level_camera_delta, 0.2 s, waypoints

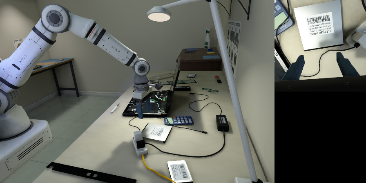R -1 403 783, 0 100 0, -49 0 -87, 69. Base. Camera 505, -3 35 94, 100 9 0

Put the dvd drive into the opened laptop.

R492500509500483500460 B500500500
